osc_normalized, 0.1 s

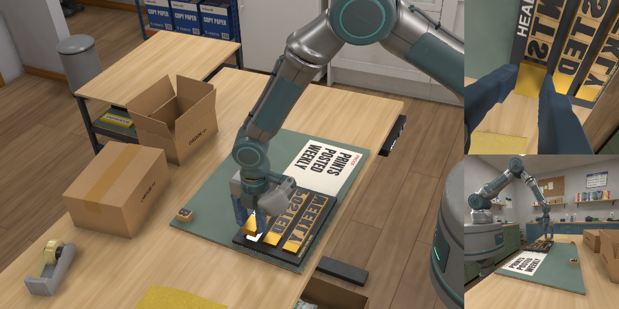R 578 7 61, 0 0 -100, -95 30 0, 35. Base. Camera 362 856 982, 23 -75 -62, -97 -21 -10

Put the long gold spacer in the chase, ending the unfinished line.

[0.000, 0.000, 0.000, 0.000, 0.000, 0.000, 0.44, 0.000, 0.000, 0.000]
